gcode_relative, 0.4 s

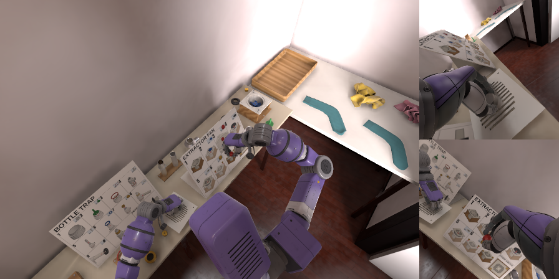R 445 -301 1184, 0 0 -100, 96 29 0, 13, tips 16 33 124, 25 59 125, 6 62 125, -10 43 56. L 490 9 934, 0 0 -100, -11 99 0, 25, tips 15 -24 124, 24 -63 125, 7 -66 125, -10 -40 60. Base. Camera 75 121 2097, 44 -36 -82, -65 -76 -2

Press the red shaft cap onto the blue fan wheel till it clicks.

T1 G91 G1 X0.0 Y0.0 Z0.0 A0.0 B0.0 C0.0 S0.2
T2 G91 G1 X-10.6 Y71.8 Z62.2 A0.1 B0.0 C16.3 S9.5
T2 M100 (thumb) 0.3 -3.6 -1.7
T2 M100 (index) 0.8 1.2 -0.8
T2 M100 (middle) 0.0 2.1 -0.9
T2 M100 (ring) 0.0 -1.6 -2.6
